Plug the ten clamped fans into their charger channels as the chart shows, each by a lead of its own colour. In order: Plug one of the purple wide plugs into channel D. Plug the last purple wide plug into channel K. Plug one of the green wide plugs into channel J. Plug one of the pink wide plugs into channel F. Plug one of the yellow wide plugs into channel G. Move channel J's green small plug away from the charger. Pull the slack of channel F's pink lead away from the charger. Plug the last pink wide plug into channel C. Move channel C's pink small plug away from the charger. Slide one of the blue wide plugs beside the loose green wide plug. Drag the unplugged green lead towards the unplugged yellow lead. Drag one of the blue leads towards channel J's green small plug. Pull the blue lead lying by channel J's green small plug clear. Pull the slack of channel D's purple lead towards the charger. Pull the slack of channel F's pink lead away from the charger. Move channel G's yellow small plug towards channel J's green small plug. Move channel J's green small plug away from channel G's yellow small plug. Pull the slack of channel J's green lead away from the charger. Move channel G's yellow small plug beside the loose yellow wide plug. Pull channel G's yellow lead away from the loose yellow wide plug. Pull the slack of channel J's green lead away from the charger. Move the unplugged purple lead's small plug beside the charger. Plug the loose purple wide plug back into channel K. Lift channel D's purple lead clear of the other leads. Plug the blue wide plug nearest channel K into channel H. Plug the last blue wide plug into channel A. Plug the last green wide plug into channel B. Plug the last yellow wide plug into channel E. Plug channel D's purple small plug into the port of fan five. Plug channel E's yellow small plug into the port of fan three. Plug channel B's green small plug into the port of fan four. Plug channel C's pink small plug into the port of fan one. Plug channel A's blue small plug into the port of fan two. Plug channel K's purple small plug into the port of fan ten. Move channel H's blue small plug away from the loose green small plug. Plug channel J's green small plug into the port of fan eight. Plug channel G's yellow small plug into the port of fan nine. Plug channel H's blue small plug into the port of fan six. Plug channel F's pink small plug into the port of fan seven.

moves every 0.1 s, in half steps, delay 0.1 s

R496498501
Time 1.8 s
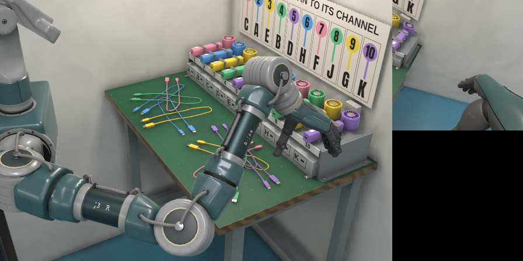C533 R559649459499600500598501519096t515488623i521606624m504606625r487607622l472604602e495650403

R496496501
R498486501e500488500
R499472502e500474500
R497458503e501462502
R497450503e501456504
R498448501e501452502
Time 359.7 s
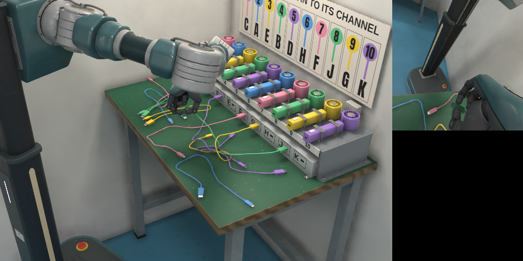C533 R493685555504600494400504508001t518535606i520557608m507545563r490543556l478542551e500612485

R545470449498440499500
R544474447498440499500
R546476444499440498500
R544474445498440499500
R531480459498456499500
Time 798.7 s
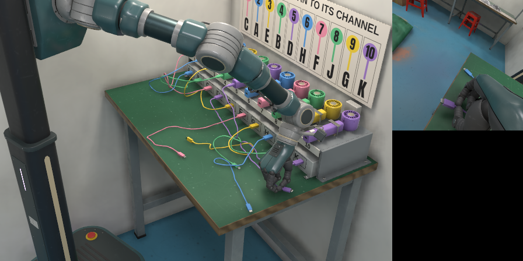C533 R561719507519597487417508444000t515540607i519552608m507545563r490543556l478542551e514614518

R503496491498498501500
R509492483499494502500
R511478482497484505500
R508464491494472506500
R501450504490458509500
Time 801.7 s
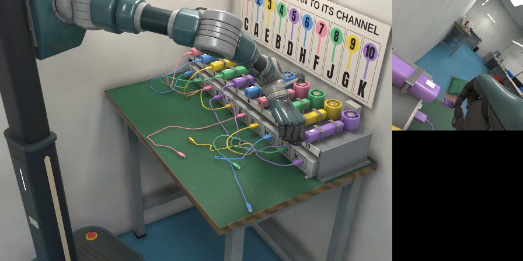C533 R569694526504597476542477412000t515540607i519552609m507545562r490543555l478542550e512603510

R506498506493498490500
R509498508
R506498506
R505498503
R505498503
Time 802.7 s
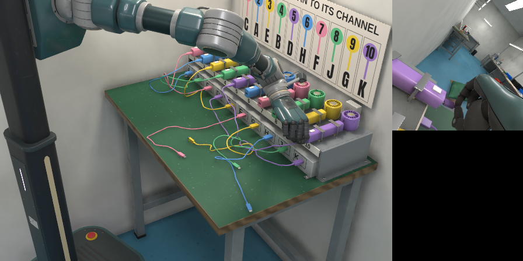C533 R573694527508596473542472414000t515540607i519552609m507546562r490543556l478542551e514604514

Rt505518488i503484488
Rt505521485i504481485
Rt506522484
R499496504
R500496506501504498500
R498496509501508496500
R499496511503510495500
R501496510503510495500
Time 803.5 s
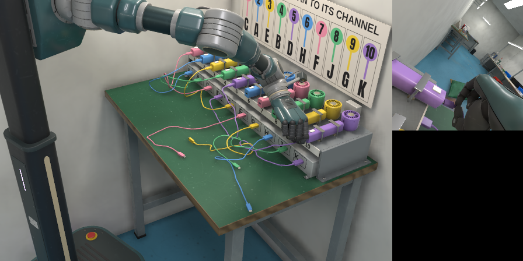C533 R572694528509596473539472412000t515540607i519552609m507546562r490543556l478542551e514604515

R503496510503508495500
R503496510503506495500
hold
hold
hold
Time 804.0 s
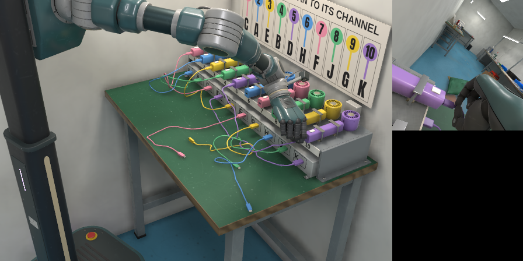C533 R572694529510596474532472410000t515540607i519553609m507546562r490543556l478542551e515604516

R502496506503498491500
R502498506507494481500
R499498504510492476500
R499496502510492476500
R501496504510492476500
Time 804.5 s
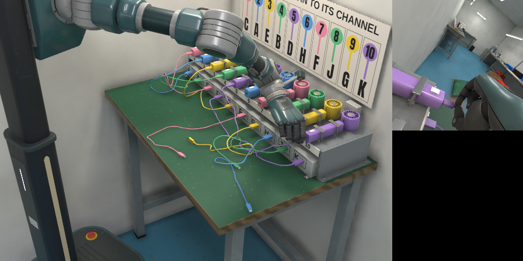C533 R572694529520595477532472410000t515540607i519553609m507546562r490543556l478542551e513604513

R501496504510494478500
R502496506506496486500i505480484
hold
R502494506501498498500
R502494506
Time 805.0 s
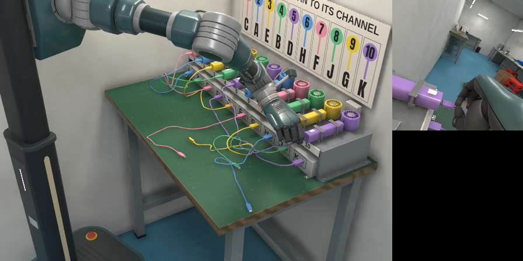C533 R573694529533593483532472410000t515540607i519552609m507546562r490543556l478542551e512604509

hold
R502494506501500498500
R504494507
R507494508
R507494510
R510494512
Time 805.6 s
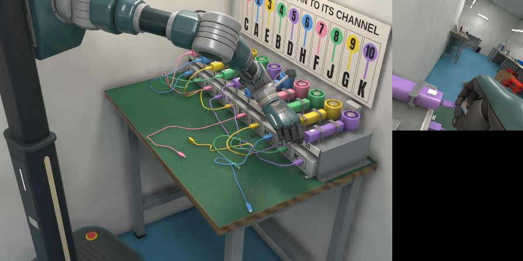C533 R573694529534593483532472410000t515540607i519552609m507546562r490543556l478542551e512604509

R510494512
R510494514
R512494513
hold
R504496507
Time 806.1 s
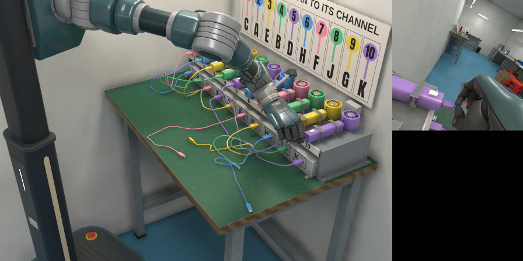C533 R574694529534593484532472410000t514540607i519552609m507546562r490543556l478542551e512604510

R502496506
hold
hold
R501496504
R499496502t505515489i503487489m500499503r500499502l500499501
Rt503501496i500501496m500500504r500496504l501499502
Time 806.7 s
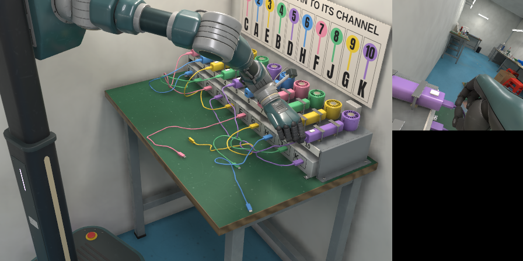C533 R574694530534593484532472410000t514540607i519552609m507546562r490543556l478542551e512604509

R499494502t503490500i499512499m500499509r500498508l501498507
R496484501t503487501i498513500m500499505r500499507
R493476498t502487502i498511501m500500503
R483466493t500495500i499504501m499499504r500500502l500500502
R478464488
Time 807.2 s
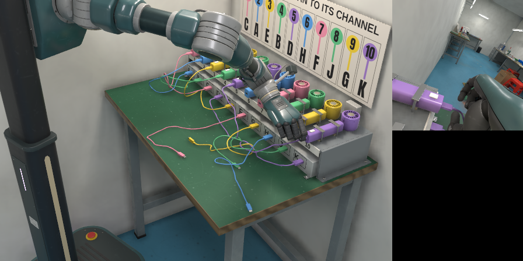C533 R573691530535592484532472410013t518527607i517566608m507544570r490540565l478540558e511603508

R483474491t500501499i500499500r500500501
hold
hold
R498498501
R489498499500504500500t500503500i500497500
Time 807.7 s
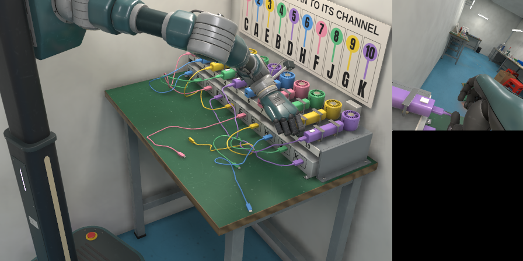C533 R571687528535593484532472409012t518528606i517566608m506543574r490540566l478540559e509602503

R458496494509524503500t500502499i500497499
R424498492521544506500t500507498i501493497m500501498r500500498l501500499
R408500494525556507500t499500500i500499499m500501500r501500500l501500501
R408506501523560508500t500503499i501496499m500500499r500500499l500500499
R418516512519562507500t500498501i500502501m500500502r500500501l500500501
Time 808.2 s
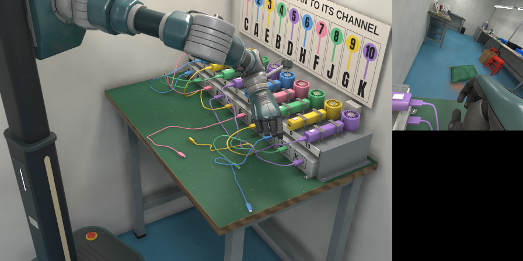C533 R556687527527596487504486401006t517532605i518562606m506543573r491540565l479539559e507602500

R427524522516564504500t500501500i500498500m500500501
R432528529515564500500t500498501i499502501
R432528529512564498500t500499501
R432534531511564497500
R435538532511562497500
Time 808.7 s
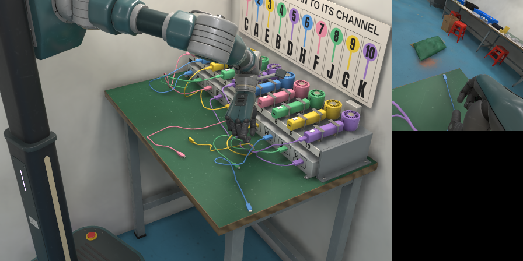C533 R538694533519597487451498413007t517531606i518563607m506543574r490540566l479539560e509603503

R443546534510554497500
R454552533508544498500
R462556532505536496500e514516533
R467550529503528497500e515512535
R479530519504518499500e509508522
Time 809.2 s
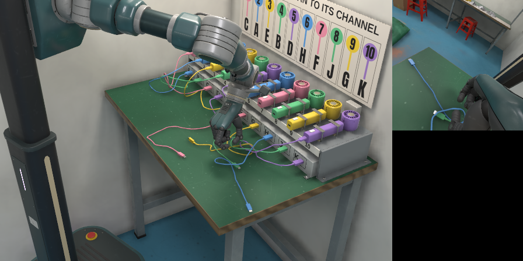C533 R526706541518597485420505440007t517531607i518563608m506543574r490540566l479539560e512606509

R490510507
hold
hold
R509512502501494498500
R522524504502490493500
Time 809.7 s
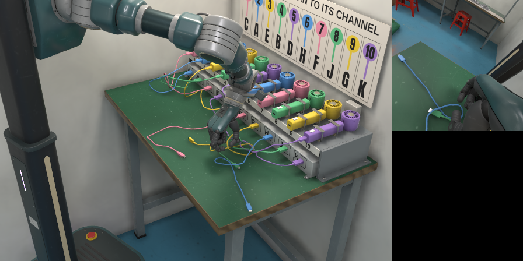C533 R525709543517598486417507444007t517531607i518563608m506543574r490540566l479539560e513607512

R527532506504488493500
R526530505506490492500
R521526500505492494500
R516522497503494495500
R511520495
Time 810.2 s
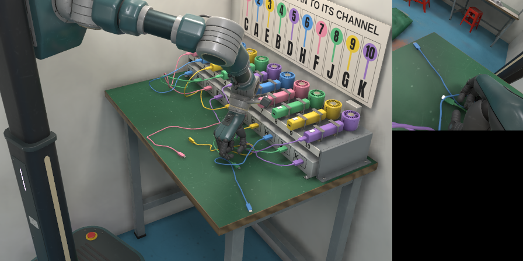C533 R532717544523597491423513438007t517531607i518563608m506543574r490540566l479539560e514610516

R508518493
R503514497
R499512498
R499508504
R501504510
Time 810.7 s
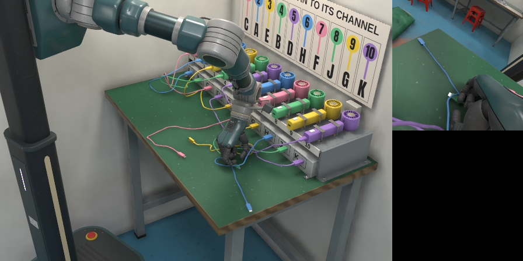C533 R534721543524597491423514437007t517531607i518563608m506543574r490540566l479539560e514612518

R505502515502498499500
R508502519i500501501
R511502522500496500500i500501502
R511500522
R510496518499496498500
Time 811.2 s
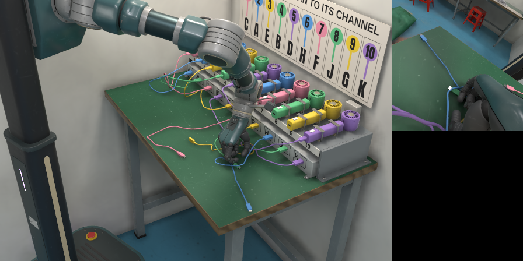C533 R535722546524597492424513436007t517531607i518563607m506543574r490540566l479539560e515613521

R506492513
R498484507498498501500
R489480505497500503500i500499499
R481482506497500505500
R477486507495500506500
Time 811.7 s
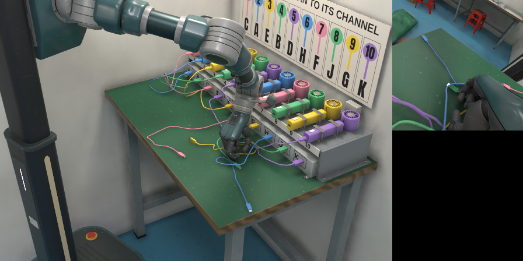C533 R536719549523597491425511434007t517531607i518563608m506543574r490540566l479539560e516613523

R483492505
hold
hold
hold
hold
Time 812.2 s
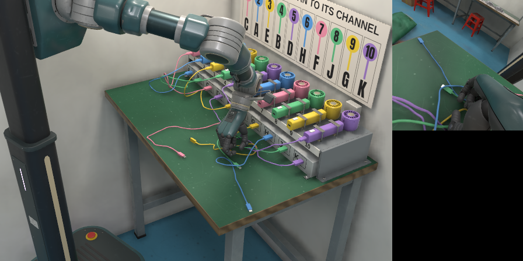C533 R533718550521597489425509434007t517531607i518563608m506543574r490540566l479539560e516613524

R496498495502486499500
R497500489501472498500
R495500483503464497500
R495502483503464497500
R495500483503466497500
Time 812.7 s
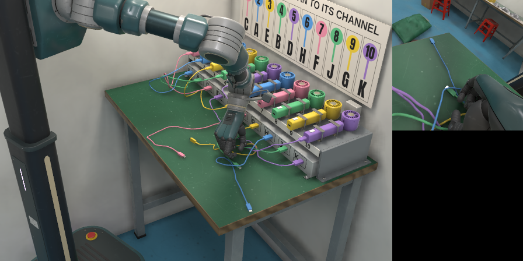C533 R533718548524597495439511421007t517531607i518563608m506543574r490540566l479539560e515612521

R497502484503466497500
R497502484502464499500
R497506484502466499500
R497510489502478499500
R496514493501488498500e501502502
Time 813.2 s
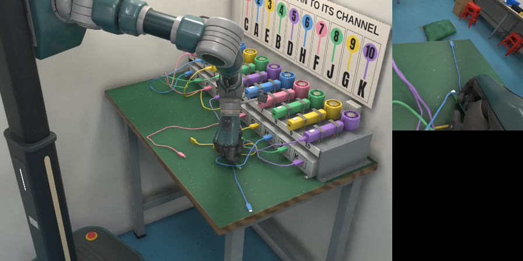C533 R533719544525597505465513407007t517531607i518563608m506543574r490540566l479539560e514610516

R498514499e503504510
R498512501e503504511
R498508501
hold
Ri499502502
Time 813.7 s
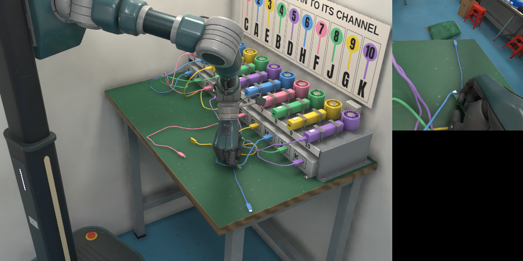C533 R533722544525597505468513406007t517531607i518562606m506543574r490540566l479539560e514610517

hold
Ri499502503
Ri499503503
hold
Ri499503504
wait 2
Ri499503503
R503506503i499504503
R508506506
R513508509
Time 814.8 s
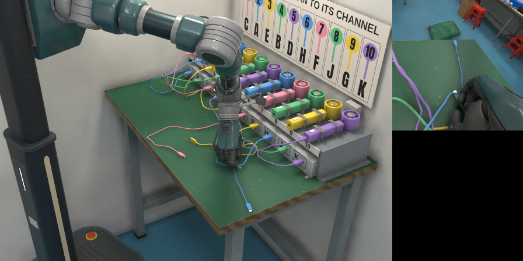C533 R533721544525597505468513406007t517531607i518563608m506543574r490540566l479539560e514611517

R517508509i499503503
R520510511
R518510511
R513510509i499501503
Ri499500503
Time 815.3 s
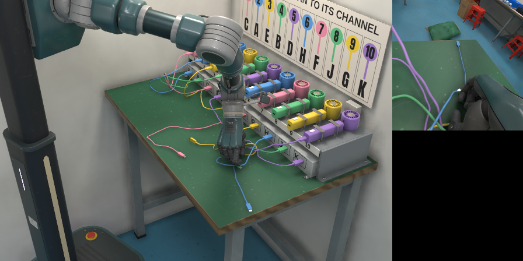C533 R537721546525597505468513406009t517531607i517566609m506543574r490540566l479539560e515611519

Ri499499502
R501510502
R501506502t500498500i499501501
R498484501i499502501
R498460499502502501500t500498500
R495442483501510502500
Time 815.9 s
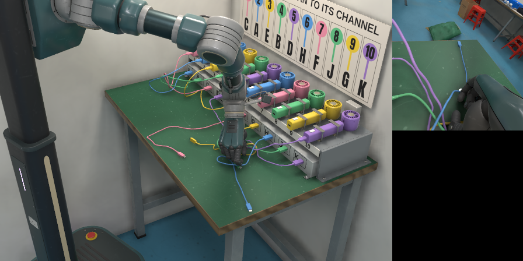C533 R537720546525597505468513406010t517530607i517566610m506543574r490540566l479539560e515611519

R491442465498522501500i500499498
R492460440498536501500
R493478423499548502500
R497488413497554503500i500500499
R496490411497554503500
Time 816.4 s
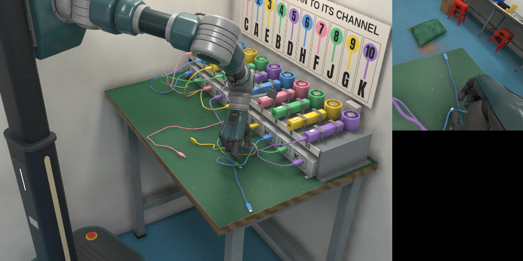C533 R536709535524597498447512416011t517529607i517566608m506543574r490540566l479539560e510605506

R497492413497552503500
R497496415497552503500
R498502417497550503500
R497510421499546502500
R498516423499544502500
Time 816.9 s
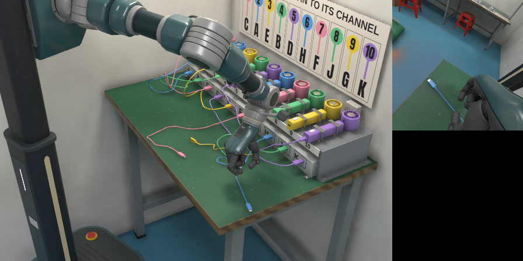C533 R536708512517598486414508449011t517528607i517566608m506543574r490540566l479539560e505603497

R498522430499540502500
R498530446498530501500
R498536465500520500500
R497526484500510500500
hold
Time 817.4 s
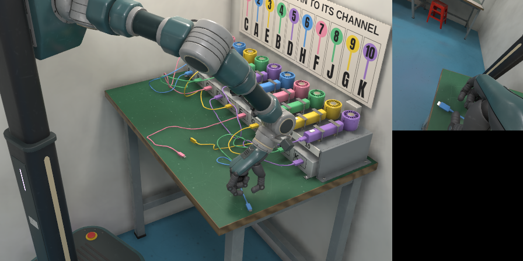C533 R536715496510598481403506477011t517528607i517566608m506543574r490540566l479539560e506605498

hold
hold
R499514502
R500528506500502500500
R500530506
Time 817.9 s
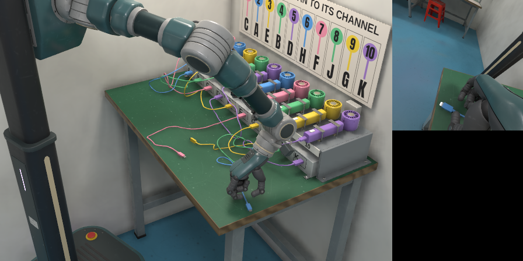C533 R536717496510598481402506479011t517528607i517566608m506543574r490540566l479539560e507607500

R499520502
R498514501
R496510499
hold
R498502501
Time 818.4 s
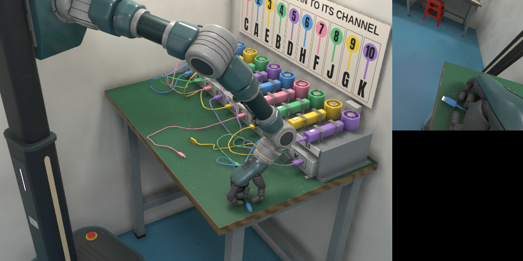C533 R537723496510598480402506480011t517528607i518565607m506543574r490540566l479539560e509611504

hold
Ri500501502
Rt500503500i500499502
Rt500505500i500496501
Ri500496501
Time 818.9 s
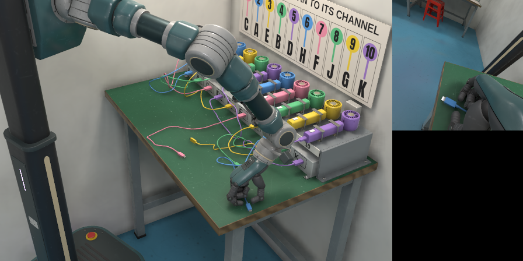C533 R536723497509598480402505480009t517530607i518564607m506543574r490540566l479539560e509611504

Rt500503500i500496501
Ri500496501
Rt500502500i500496501
Rt500502500i500495501
Rt500502500i500495501
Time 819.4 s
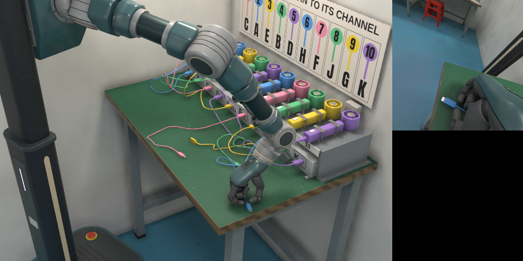C533 R536723496509598480402505480002t517535607i518559608m506543574r490540566l479539560e509611504

Rt500502500
Rt500502500i500495500
Rt501502498i501496498
Rt501510493i502489493m500500498r500500497l500500498
Rt503517488i504484488m500500497
Rt503519487i504482488m500500497r500500497l501500497
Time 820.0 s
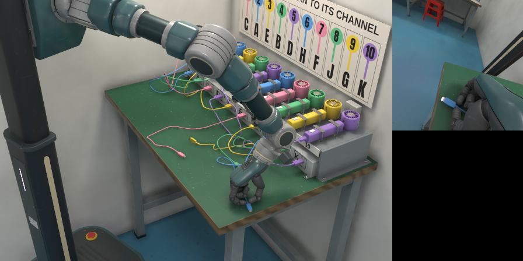C533 R536723496510598480402505480000t517535607i519556608m506543574r490540566l479539560e509611504

R499500502t503520487i504481488m500500497r500500497
R499494502m500500497r500500497l501501498
R499486502i504481487m500500497r500500497l500500498
R498478501m500500497r500500497l500500498
R494470502499498498500t501516490i504484489m500500497l500500498
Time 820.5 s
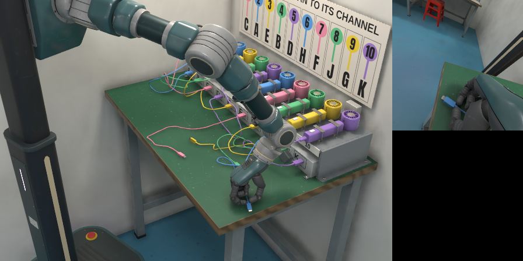C533 R537722497510598480402506479000t519536606i519556609m506543568r490540561l479540555e508610503

R480458510499490498500t500511493i502488492m500500497r500501497l500501498
R467446523500482500500t500509495i502491494m500500497l500501498
R458438527500478500500t500507497i501493497m500501498l500501498
R457438530500476500500t501508496i500493497m500501498r499501499
R455444537500470500500t501511495i500491495m500501499l500501499
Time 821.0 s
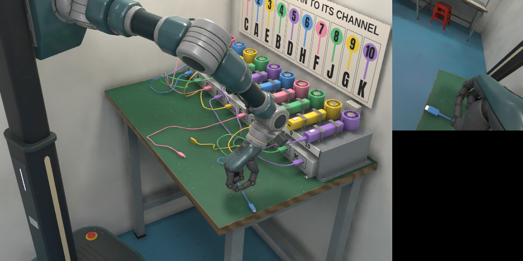C533 R532711500512598482405506469000t518540604i521550605m506544564r490541557l478541552e503603494

R454450547498464501500t502514493i501489493r499502499
R451460559498458501500t502516491i502486491
R462474547498466501500t503519488i503483488
R480490523t503518488i503484488m500501499r500501499l500500499
R495498504501496502500t503513491i503488491m500501498r500501498l500501498
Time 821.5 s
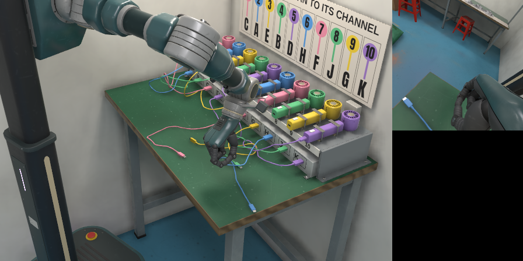C533 R521700512517597486419506442000t517541606i520550607m506545563r490543556l478542551e498599487

Rt502509494i502492494m500501497r500501498
R498500501t501503497i501497498r500501498l500501498
Rt501500499i501501500m500500499r500501499l500500499
R505504494500504500500t500499499i500502500m500500502r500500501l500499501
R521514479500512500500t500494501i499507501m500499505r500499503l501498503
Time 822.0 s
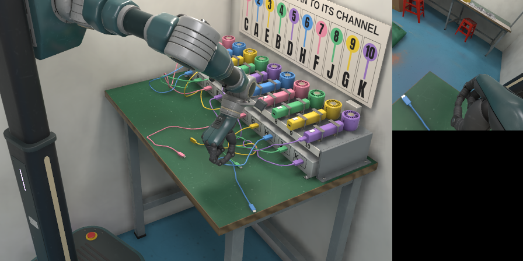C533 R520700513517598486420505440000t517540605i520551607m506546560r490544554l477543549e498599487

R536524466500518500500t500489501i498513501m500498511r500497506l501497508
R540528461500520500500t500488502i498514501m500498512r500497509
R541530463499522498500r500499506
R539528463499522498500t500497500i499503500m500500504r500500503
R540528465501520498500r500500502l501500502
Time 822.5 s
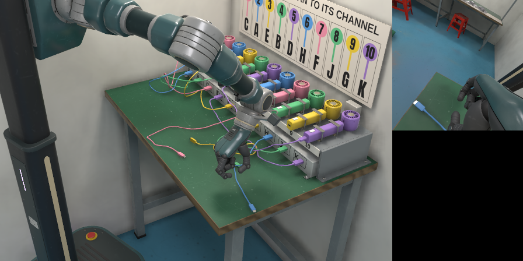C533 R528705506515598484413505451011t517528607i518565608m506543572r490540562l478540556e500601490

R537528464501520498500t500501499r500500502
R531532470500516500500r500500502
R518536482500510500500r500500502l500500501
R508532493t500501500i500499499
R499518498l500499501
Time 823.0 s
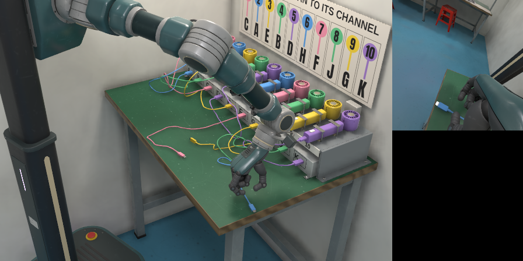C533 R538714497512598482406506467012t517528606i517567608m506543574r490541565l479540559e505605498

Ri500499500
hold
R498496499
R498504499
R499522496498504501500
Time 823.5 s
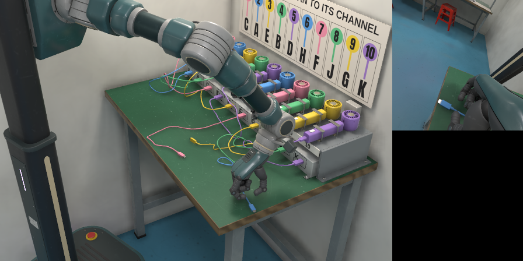C533 R538717497513598482406506467011t517528606i517566608m506543574r490540566l478539560e506607499

R497532497
R498526501
R498516501
R496512501
R496510499
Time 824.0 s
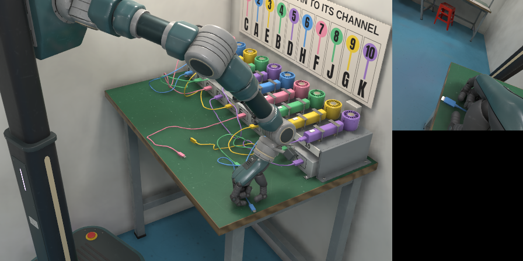C533 R539723496512597481405505469011t517528606i517566608m506543574r490540566l478539560e508611503

hold
R499504502502500499500
hold
hold
Rt500504500i500497502
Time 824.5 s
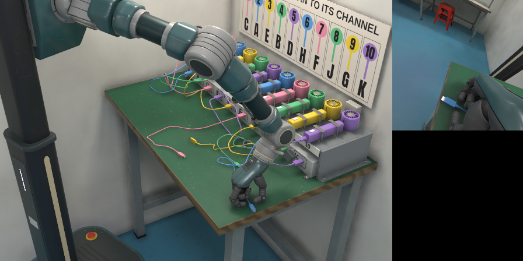C533 R538723496511598481405505469011t517528606i518564606m506543574r490541566l478539560e508612504

hold
Rt500504500i500497501
Rt500503500i500496501
R502504501
Rt500502500i500496501
